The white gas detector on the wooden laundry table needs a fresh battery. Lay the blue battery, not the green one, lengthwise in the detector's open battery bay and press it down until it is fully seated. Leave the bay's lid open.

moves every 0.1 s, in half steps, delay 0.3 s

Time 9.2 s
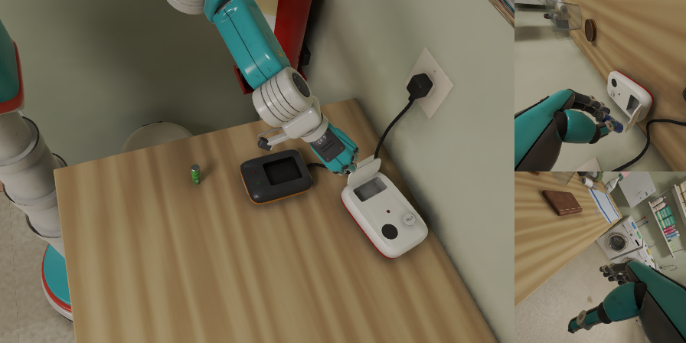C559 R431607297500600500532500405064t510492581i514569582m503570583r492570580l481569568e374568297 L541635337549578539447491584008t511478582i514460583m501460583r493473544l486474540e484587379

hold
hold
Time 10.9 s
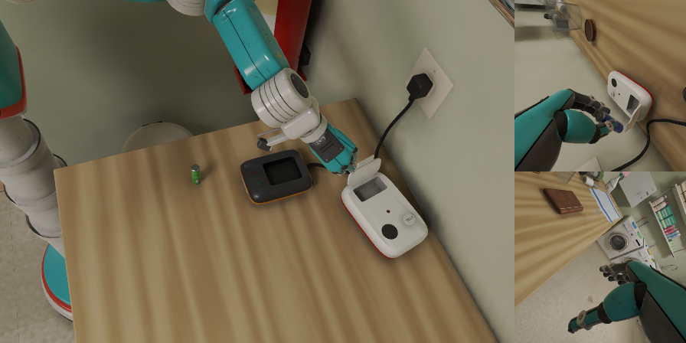C559 R431610297500600500532500405064t510492581i514569582m503570583r492570580l481569568e374570297 L541635337550577540447491584008t511478582i514460583m501460583r493473544l486474540e484588379

R498536502e504538499 Le502530502
R498538502e504540499 Le500530502
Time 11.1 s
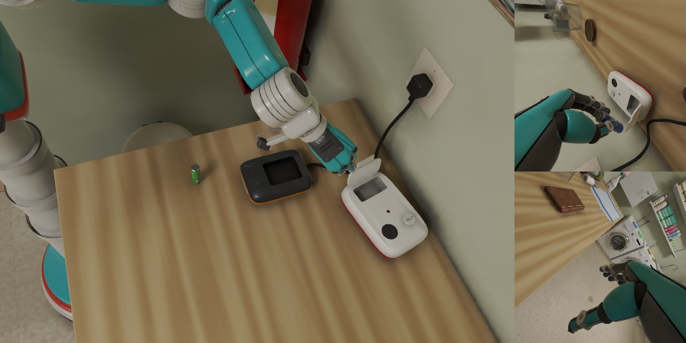C559 R431613297500600500532500405064t510492581i514569582m503570583r492570580l481569568e374573296 L541635337549577540447491584008t511478582i514460583m501460583r493473544l486474540e484590380

R496540501e505542497 Le500532500
R496542501e505544497 Le500534500
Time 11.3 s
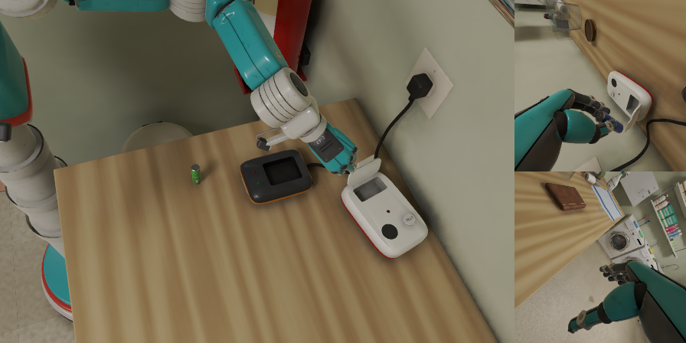C559 R431617297500600500532500405064t510492581i514569582m503570583r492570580l481569568e374576296 L541635337549577540447491584008t511478582i514460583m501460583r493473544l486474540e484592381

R496544501e505544497 Le500536498
R498544502e505544497 Le500538498
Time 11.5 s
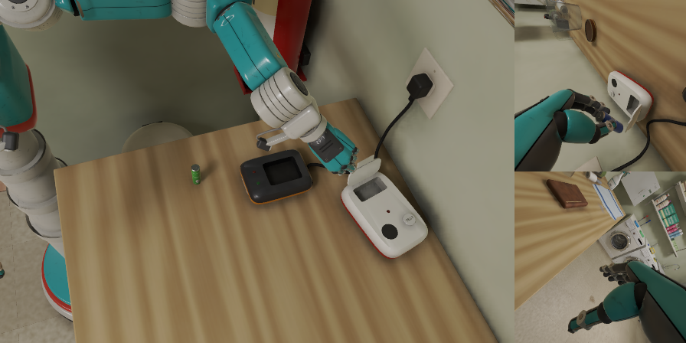C559 R431622297500600500532500405064t510492581i514569582m503570583r492570580l481569568e374580296 L541635337549577539447491584008t511478582i514460583m501460583r493473544l486474540e484595382

R498544502e505544497 Le501540496
R497544504e505546497 Le501542494
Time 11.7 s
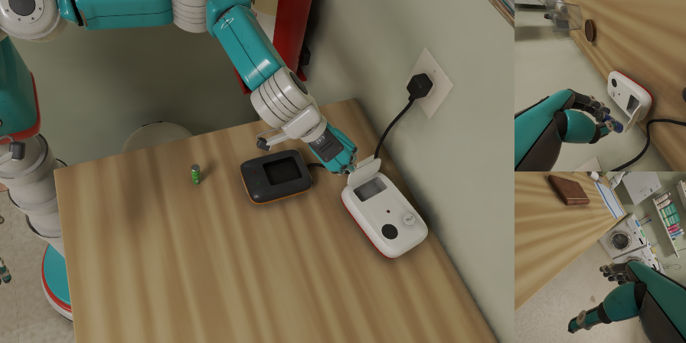C559 R431626297500600500532500405064t510492581i514569582m503570583r492570580l481569568e374585295 L541635337549577540447491584008t511478582i514460583m501460583r493473544l486474540e484598382

R497542504e505546497 Le501542492
R496540501e505544497 Le504544490
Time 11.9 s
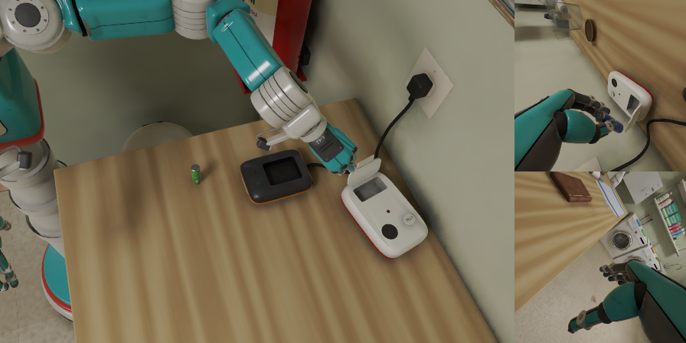C559 R431631296500600500532500405064t510492581i514569582m503570583r492570580l481569568e375589295 L541635337549577540447491584008t511478582i514460583m501460583r493473544l486474540e484601383

R496538501e503542496 Le504546488
R498536502e505542497 Le504546487
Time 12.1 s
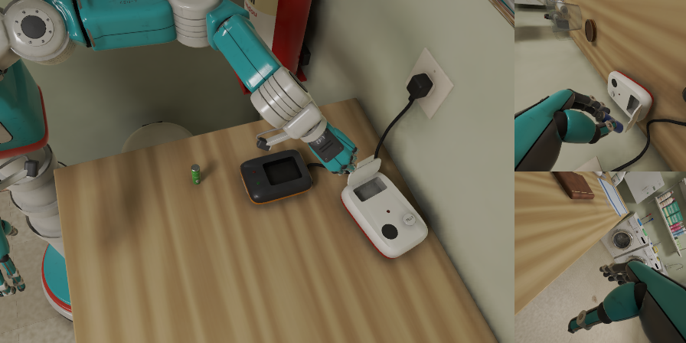C559 R431636297500600500532500405064t510492581i514569582m503570583r492570580l481569568e375594295 L541635337549577539447491584008t511478582i514460583m501460583r493473544l486474540e484605383

R498534502e505538497 Le505542485
R498530502e505532497 Le505538485
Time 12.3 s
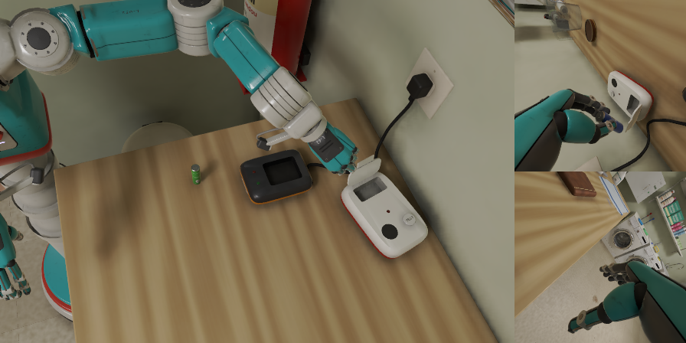C559 R431641297500600500532500405064t510492581i514569582m503570583r492570580l481569568e375599294 L541635337549577540447491584008t511478582i514460583m501460583r493473544l486474540e484610382

R498526502e502528498 L496500501e505532485
R498522502e502524498 Le504528487
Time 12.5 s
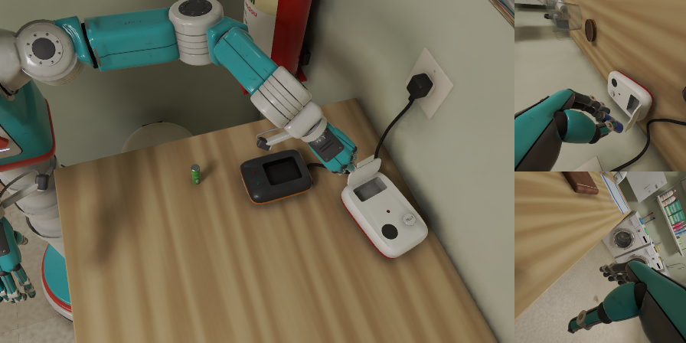C559 R431645297500600500532500405064t510492581i514569582m503570583r492570580l481569568e375603294 L541635337549577539447491584008t511478582i514460583m501460583r493473544l486474540e485614382

R496518501e502520498 Le504522487
R495514503e502516498 L497500504
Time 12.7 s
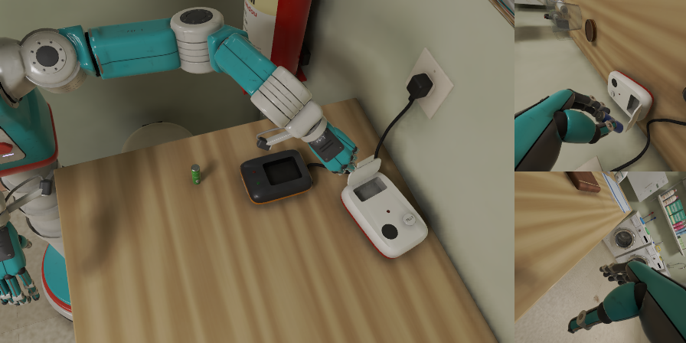C559 R431648297500600500532500405064t510492581i514569582m503570583r492570580l481569568e376607294 L541635337549577539447491584008t511478582i514460583m501460583r493473544l486474540e485618381

R498508502
hold
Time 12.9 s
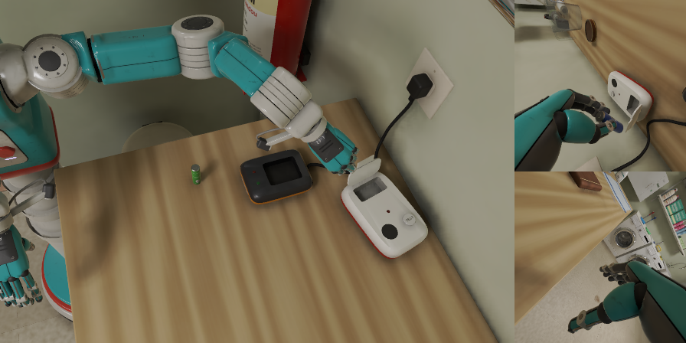C559 R431650297500600500532500405064t510492581i514569582m503570583r492570580l481569568e376609293 L541635337549577540447491584008t511478582i514460583m501460583r493473544l486474540e485620380

L496500501
hold
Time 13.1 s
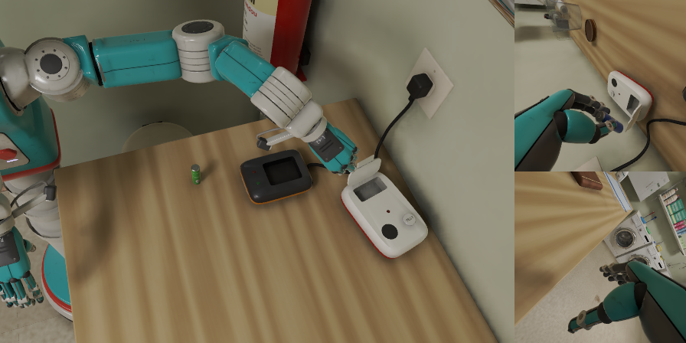C559 R431651297500600500532500405064t510492581i514569582m503570583r492570580l481569568e376611293 L541635337550577540447491584008t511478582i514460583m501460583r493473544l486474540e485622379

hold
L514504500498500500500
L535510498496498497500
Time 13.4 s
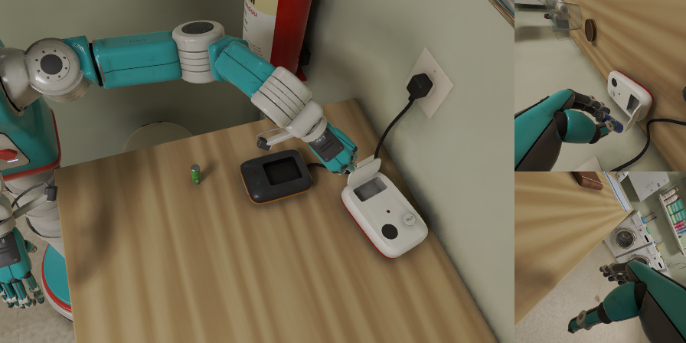C559 R431651297500600500532500405064t510492581i514569582m503570583r492570580l481569568e376611293 L541635337550577540447491584008t511478582i514460583m501460583r493473544l486474540e485622379

L552520494492498497500
L558530491491498494500
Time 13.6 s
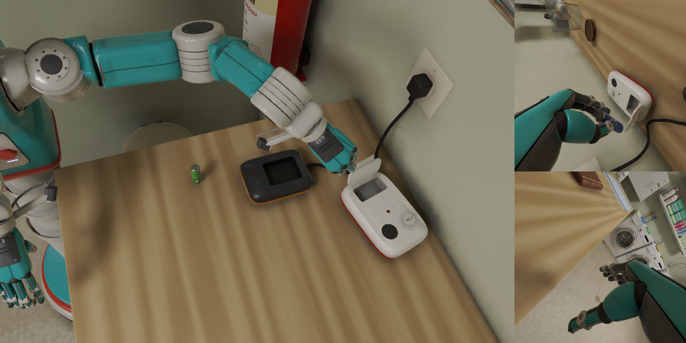C559 R431652297500600500532500405064t510492581i514569582m503570583r492570580l481569568e376611293 L541635337550577539447491584008t511478582i514460583m501460583r493473544l486474540e485622379

L550542494493498495500
L537548496495498495500
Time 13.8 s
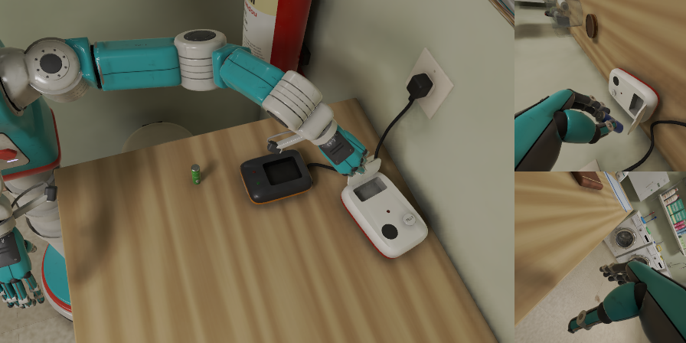C559 R431652297500600500532500405064t510492581i514569582m503570583r492570580l481569568e376611293 L547637336550578538446493584008t511478582i514460583m501460583r493473544l486474540e486624376

L522544502
L509534506498500498500
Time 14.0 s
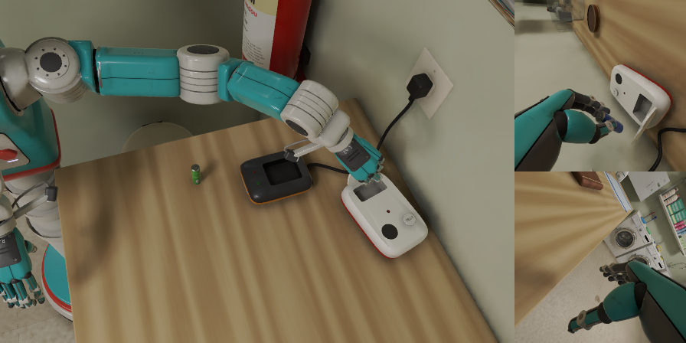C559 R431652297500600500532500405064t510492581i514569582m503570583r492570580l481569568e376611293 L553641335551578536445497584008t511478582i514460583m501460583r493473544l486474540e486626371

L501520506
hold
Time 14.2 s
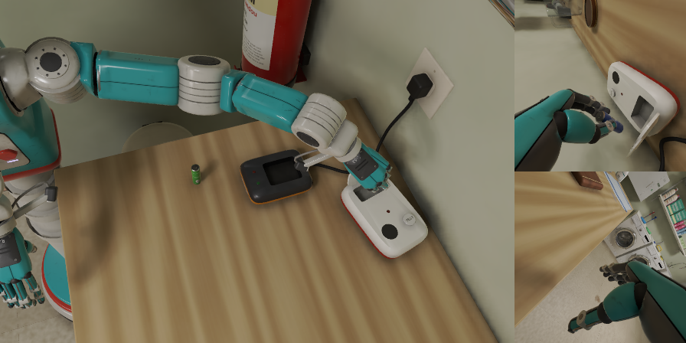C559 R431652297500600500532500405064t510492581i514569582m503570583r492570580l481569568e376611293 L557646335551578535445499583008t511478582i514460583m501460583r493473544l486474540e486628367

hold
hold
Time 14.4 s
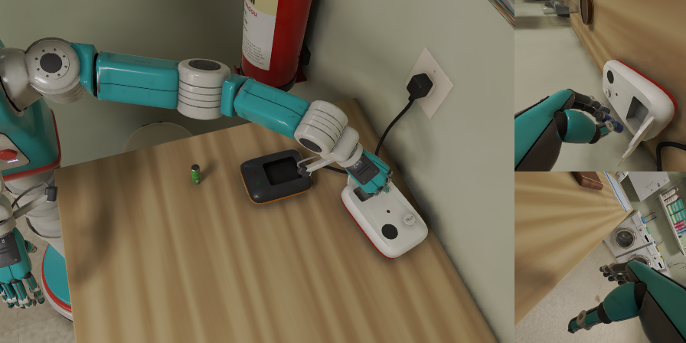C559 R431652297500600500532500405064t510492581i514569582m503570583r492570580l481569568e376611293 L559649335552578535445499583008t511478582i514460583m501460583r493473544l486474540e486629366

hold
hold
L491498503
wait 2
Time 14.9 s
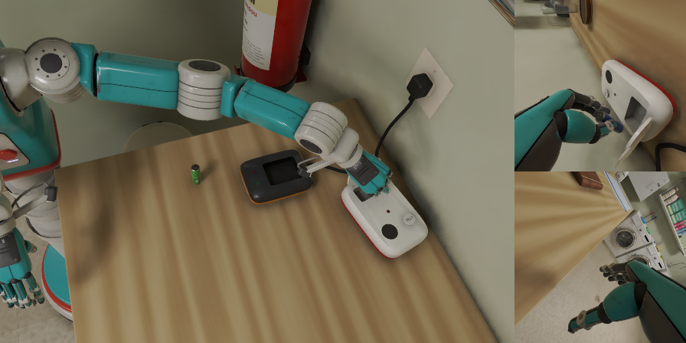C559 R431652297500600500532500405064t510492581i514569582m503570583r492570580l481569568e376611293 L559650335552578535445499584008t511478582i514460583m501460583r493473544l486474540e486629366

hold
L497512506498500502500
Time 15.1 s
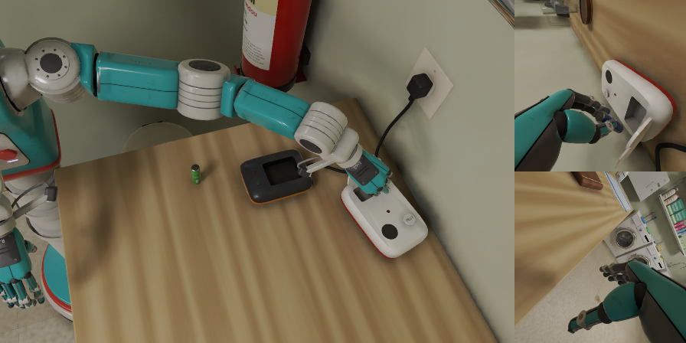C559 R431652297500600500532500405064t510492581i514569582m503570583r492570580l481569568e376611293 L559650335552578535445499583008t511478582i514460583m501460583r493473544l486474540e486629366

L499526508
L499530508498500502500
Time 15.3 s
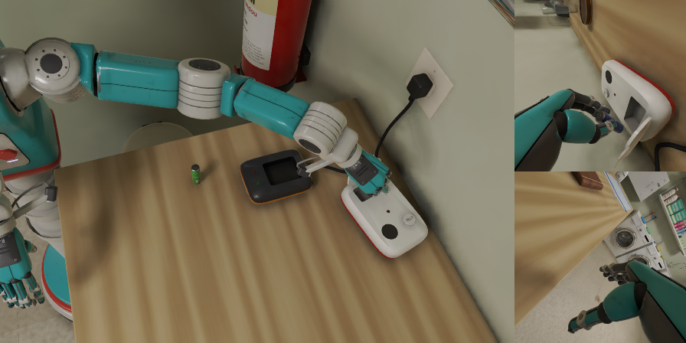C559 R431652297500600500532500405064t510492581i514569582m503570583r492570580l481569568e376611293 L558650335552578535445499583008t511478582i514460583m501460583r493473544l486474540e486629366

L497528506
L497522504
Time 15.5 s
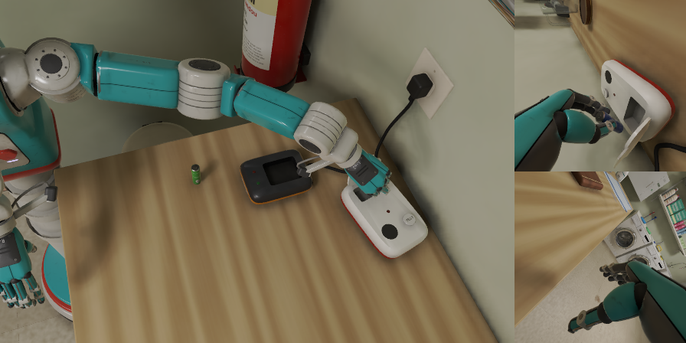C559 R431652297500600500532500405064t510492581i514569582m503570583r492570580l481569568e376611293 L559651335552579534445500583008t511478582i514460583m501460583r493473544l486474540e486629366

L495516503
L493508503
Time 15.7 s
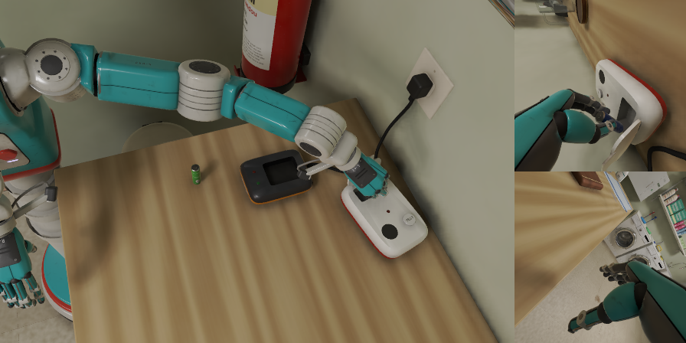C559 R431652297500600500532500405064t510492581i514569582m503570583r492570580l481569568e376611293 L559654336551579534445500583008t511478582i514460583m501460583r493473544l486474540e486630366

Lt498500500m501501500
Lt497499499m501502499
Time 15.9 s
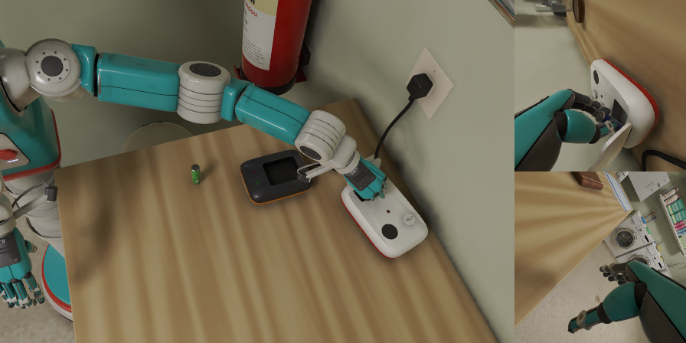C559 R431652297500600500532500405064t510492581i514569582m503570583r492570580l481569568e376611293 L560657336551579534445500583008t511478582i514460583m501460583r493473544l486474540e486631366

R498500502
Lt499504499m501503498
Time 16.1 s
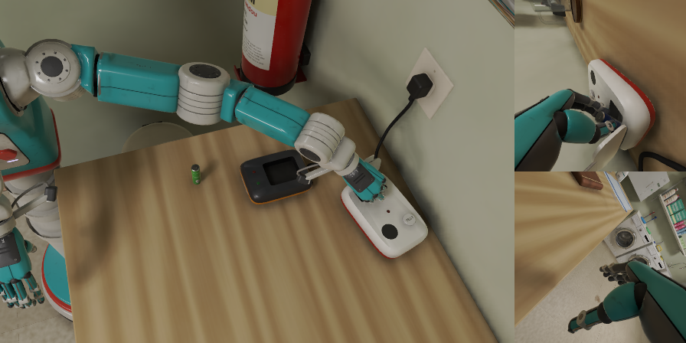C559 R431652297500600500532500405064t510492581i514569582m503570583r492570580l481569568e376611293 L559658336551579533445500583007t511478582i514461583m501460583r493473544l486474540e486632366

Lt501506500m501504498
Lt502508500m501505498
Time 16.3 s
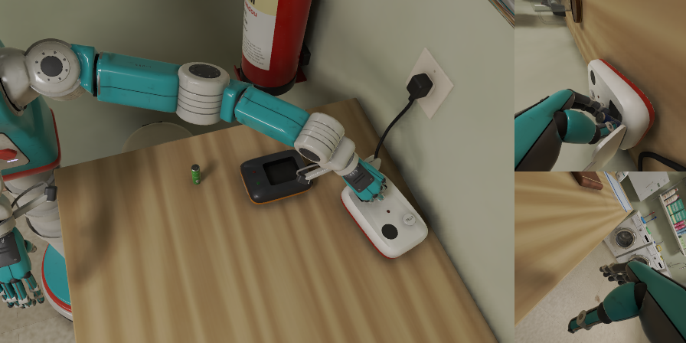C559 R431652297500600500532500405064t510492581i514569582m503570583r492570580l481569568e376611293 L559658336551579533445500583009t510480583i514461583m502459584r493473544l486474540e486632366

Lt501510499
Lt500505500m500499500
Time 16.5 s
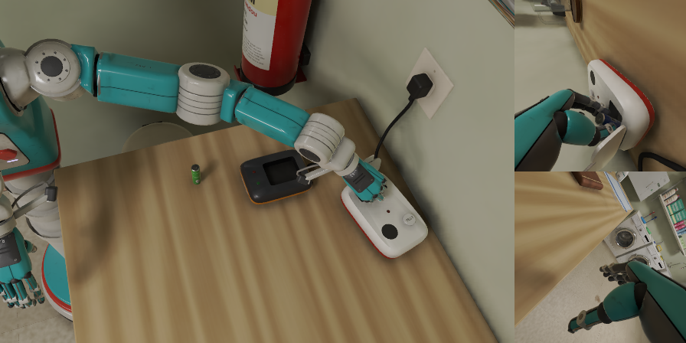C559 R431652297500600500532500405064t510492581i514569582m503570583r492570580l481569568e376611293 L559658336551579533445500583010t509481582i514462583m502460583r493473544l486474540e486632365

Lt501504500m500497501
Lt501501501
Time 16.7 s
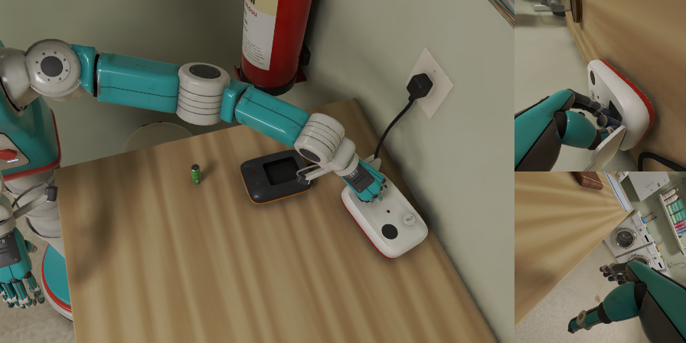C559 R431652297500600500532500405064t510492581i514569582m503570583r492570580l481569568e376611293 L559658336551579533445500583013t510485582i514462583m503463582r493473544l486474540e486632365

hold
hold
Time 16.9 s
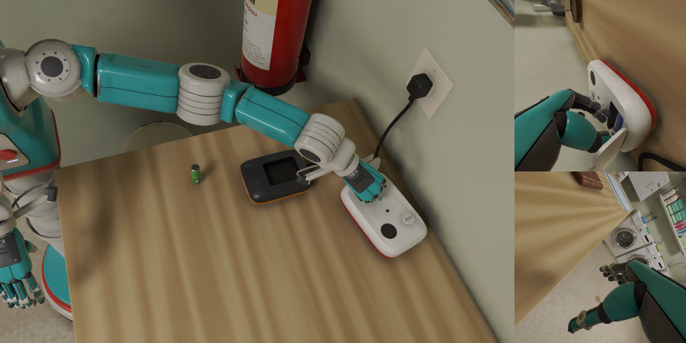C559 R431652297500600500532500405064t510492581i514569582m503570583r492570580l481569568e376611293 L560658336551579534445500583013t510487582i514464582m503464581r493473544l486474540e486632365

hold
L493494503509500497500t500491500i502500501m501502501
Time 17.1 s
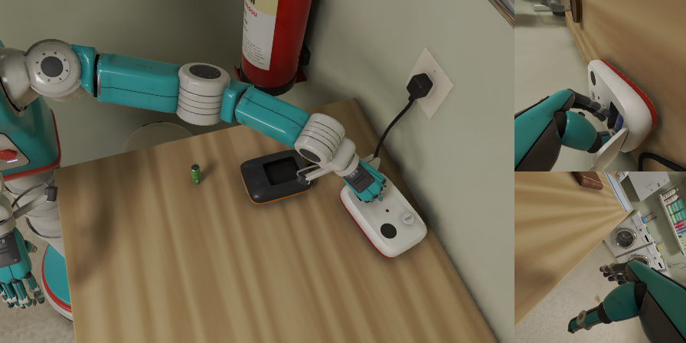C559 R431652297500600500532500405064t510492581i514569582m503570583r492570580l481569568e376611293 L560658336551579534445500583015t510488582i514463582m503461582r493473544l486474540e486632366

L495490503519498495500
L495490505523496494500t499491499i501501500
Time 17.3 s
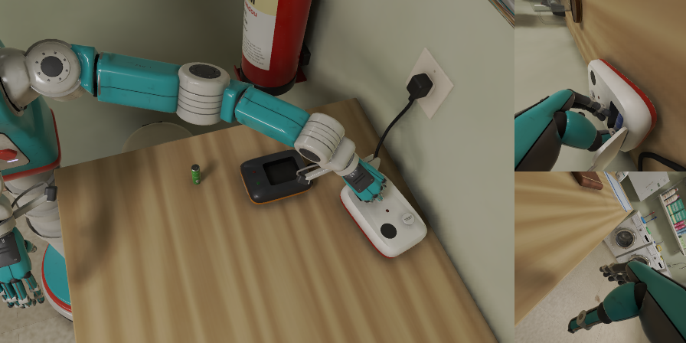C559 R431652297500600500532500405064t510492581i514569582m503570583r492570580l481569568e376611293 L559658336551579534445500583015t510488583i514463582m503461582r493473544l486474540e486632366

L495492507526496492500i500501499m500501499
L494494509526498492500t500496500
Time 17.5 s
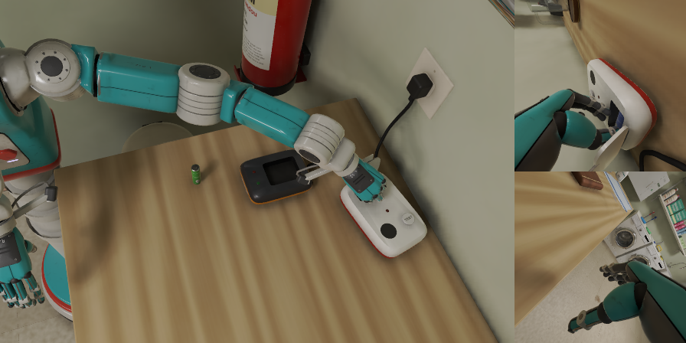C559 R431652297500600500532500405064t510492581i514569582m503570583r492570580l481569568e376611293 L560658336552577537445497583012t511484583i515462583m504462583r493473544l486474540e486632365

L492498509525498494500
L492502509525496494500t500498500m500499500
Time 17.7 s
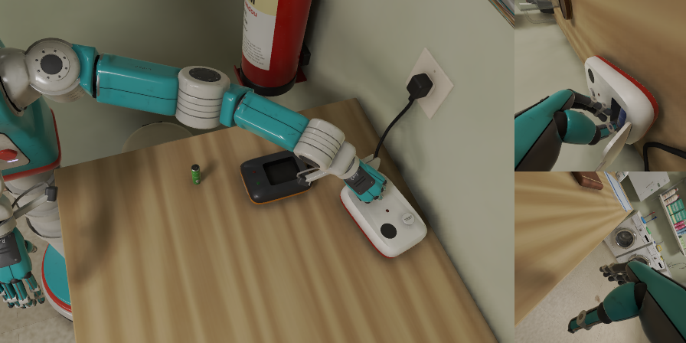C559 R431652297500600500532500405064t510492581i514569582m503570583r492570580l481569568e376611293 L560657337553572545443491582006t510479582i516463583m504463583r493473544l486474540e486631363

L493506507523496494500
L493508505515498496500
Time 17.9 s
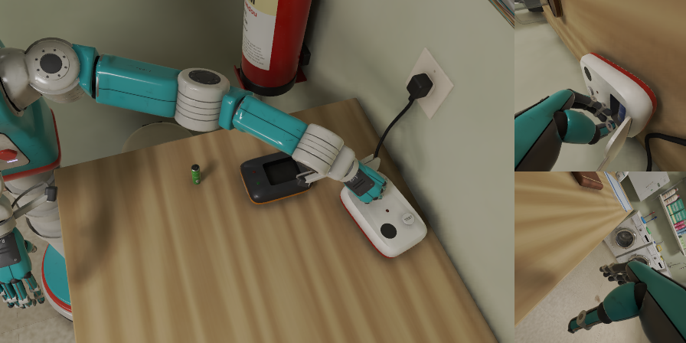C559 R431652297500600500532500405064t510492581i514569582m503570583r492570580l481569568e376611293 L560656338554566552442484580003t510477582i515463582m504463582r493473544l486474540e486631362

L493510505
L493508503
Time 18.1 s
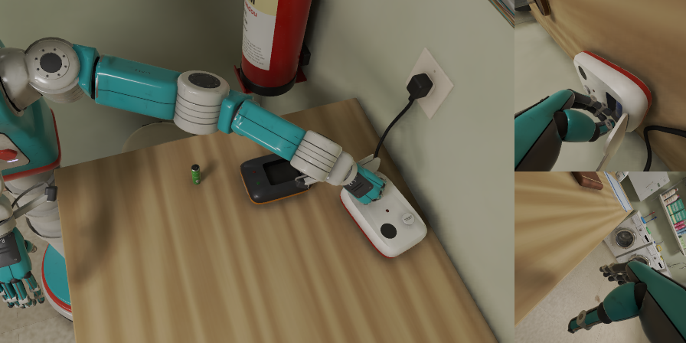C559 R431652297500600500532500405064t510492581i514569582m503570583r492570580l481569568e376611293 L560657338555560559441478578002t510476582i515463582m504463582r493473544l486474540e486632361

L493506503
L493506503i500499501
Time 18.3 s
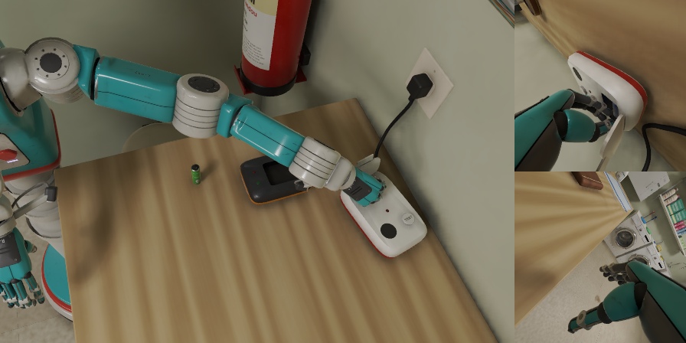C559 R431652297500600500532500405064t510492581i514569582m503570583r492570580l481569568e376611293 L560658339555557561440475576002t510475582i515463582m504462582r493473544l486474540e485632360

L493506503
Li501495502
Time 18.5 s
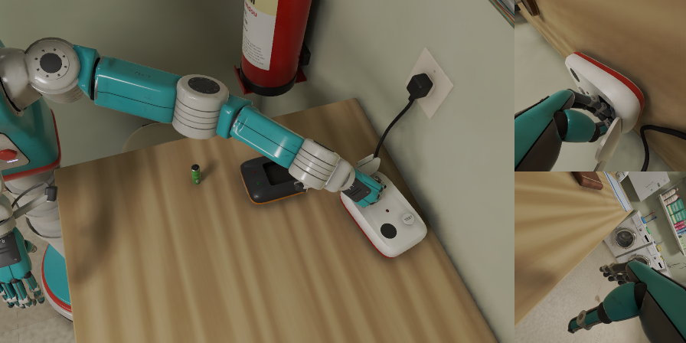C559 R431652297500600500532500405064t510492581i514569582m503570583r492570580l481569568e376611293 L560659339555557561440475576002t510475582i515464582m504462582r493473544l486474540e485632360

hold
Li502492503
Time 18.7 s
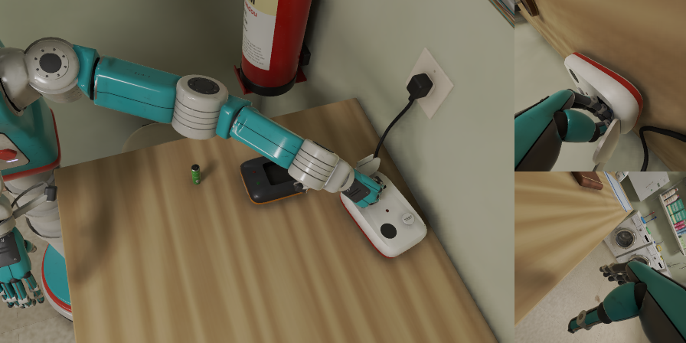C559 R431652297500600500532500405064t510492581i514569582m503570583r492570580l481569568e376611293 L560659339555557561440476576001t510475582i514467581m504462582r493473544l486474540e485633359

Li503491503
Li503490503
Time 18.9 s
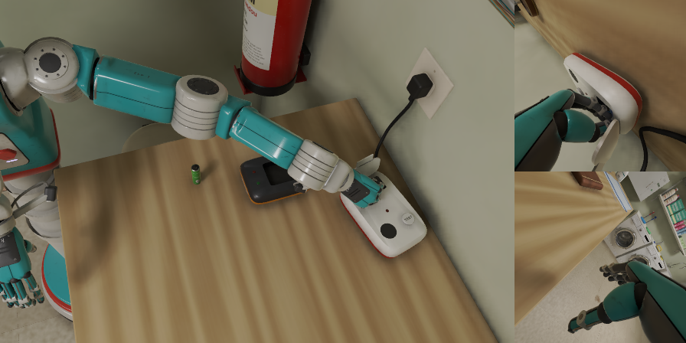C559 R431652297500600500532500405064t510492581i514569582m503570583r492570580l481569568e376611293 L560659339555557561440476576001t510476582i514468581m504462582r493473544l486474540e485633359

L495506503i503489503
L495508503i504488503
Li504487504
